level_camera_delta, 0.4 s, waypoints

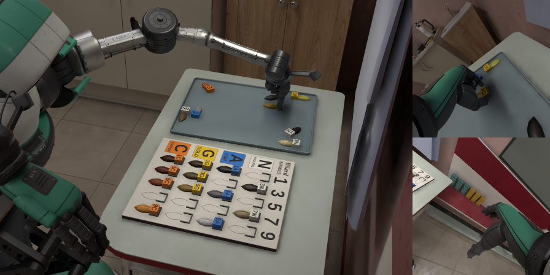R -196 622 549, 0 100 0, 97 0 -26, 96, tips 15 -12 123, 21 106 124, 4 106 125, -13 107 122, -28 104 102. L 248 924 1354, 0 100 4, -23 4 -97, 15, tips 15 -25 124, 15 -68 126, 7 -43 74, -10 -40 66, -21 -39 59. Base. Camera 950, 1 62 79, 100 -2 0

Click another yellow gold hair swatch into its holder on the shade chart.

R499500500500500500500 L500504500500500500494t499498500i500505499m500500500r500500499l501500500 B500500500
